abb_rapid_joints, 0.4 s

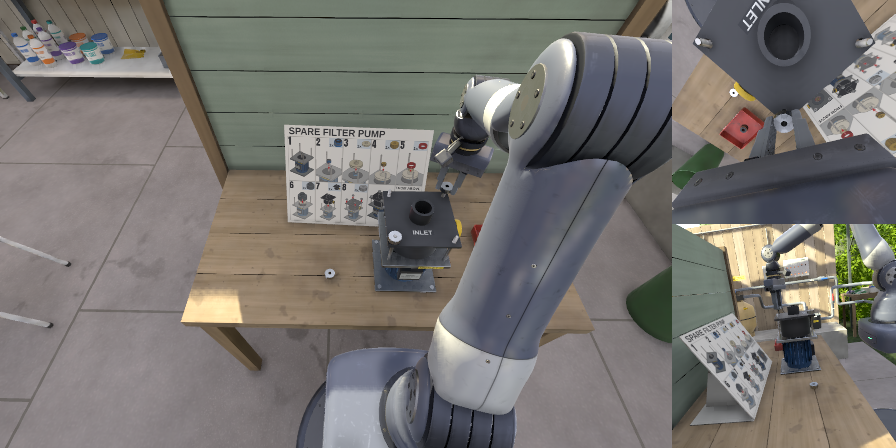R joints 11 33 82 0 66 -164, 518 -86 271, 0 1 -100, 45 89 0, 25. Torso joints 503. Base. Camera 14 156 799, 59 2 -81, 4 -100 0
MoveAbsJ [10.8,32.8,81.6,0.3,65.8,-164.1], vmax, fine, tool0;
g_MoveTo 25.0;
Set_torso [503.4];
Set_base [0.0,0.0,0.0];

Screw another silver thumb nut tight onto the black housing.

MoveAbsJ [10.8,33.1,82.1,0.3,65.0,-164.1], vmax, fine, tool0;
g_MoveTo 0.2;
